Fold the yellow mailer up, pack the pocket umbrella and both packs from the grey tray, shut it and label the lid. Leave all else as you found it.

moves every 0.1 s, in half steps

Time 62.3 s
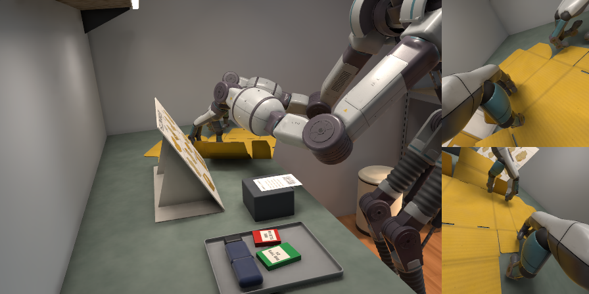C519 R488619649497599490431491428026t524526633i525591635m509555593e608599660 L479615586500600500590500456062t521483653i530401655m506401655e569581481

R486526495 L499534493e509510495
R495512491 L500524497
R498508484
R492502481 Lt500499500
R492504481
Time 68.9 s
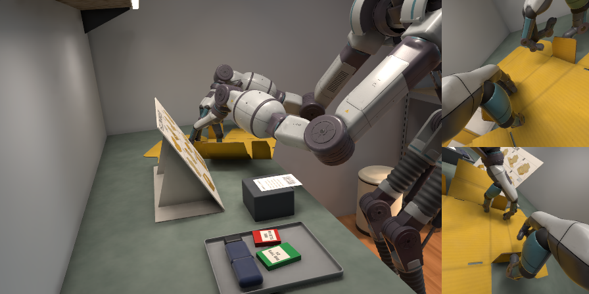C519 R482605628498600491433492427026t524526633i525591635m509555593e598598653 L479617585500600500591500458062t521483653i529401655m505401654e569581481

R539454508e516504511 L515496496
R578476513e556520517 L531468494
R605488517e583528522 L551454491t501500500m501500500
R612488517e587526521 L569454487t498503500
R612494517e590526518 L581476480t497503500
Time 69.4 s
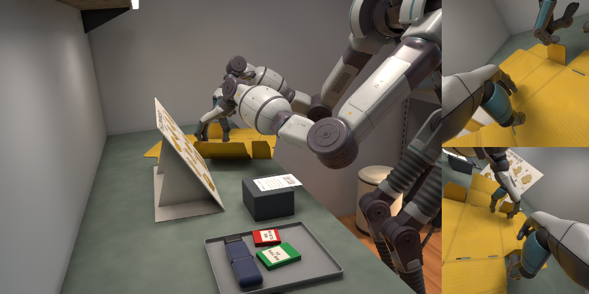C519 R500598632497600491432491427026t524526633i525591635m509555593e611602657 L488610583499600500591501458060t524481653i530401655m506401654e571582476

R609500517499498498500e591522516 L581488480
R609502519e594520513 L581498480
R607508521498500497500e596518509 L583502483
R606520519498500497500e601516503 L584504481
R601536516e605516495 L585506482
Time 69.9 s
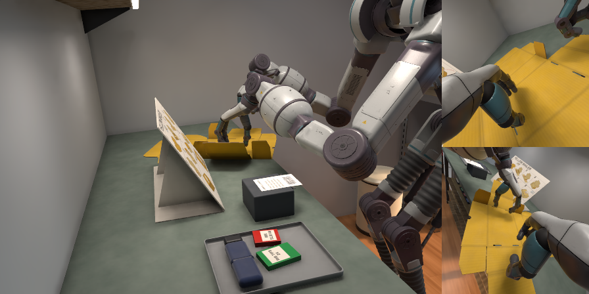C519 R526598637496599490432490427026t524526633i525591635m509555593e635607659 L508608578499600501591501458061t522483653i530401655m506401654e580588466

R585562508e603518483 L584510481
R562582502e593518473 L581514483
R536582497e566514471 L565518485
R515564496499500498500 L544518491499500498500
R502536496 L522514496
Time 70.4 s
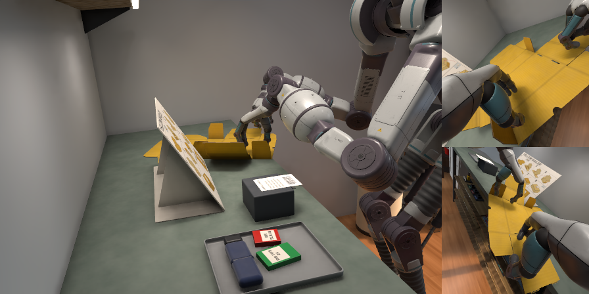C519 R540615637497599490433490427026t524526633i525591635m509555593e655611653 L526611574499600500591501458061t522483653i530401655m506401654e589592459

R502514499
R500502500
hold
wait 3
R502498499
hold
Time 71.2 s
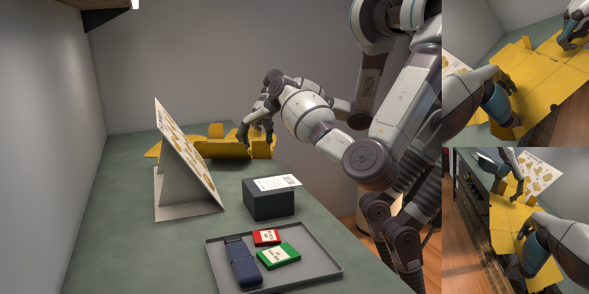C519 R540616637497599490433491427026t524526633i525591635m509555593e656611653 L527612574500600500591500458061t522483653i530401655m506401654e590593459

hold
hold
R503516500 L490516500
R504530499500502500500 L480532500500502500500
R504532499 L483540501
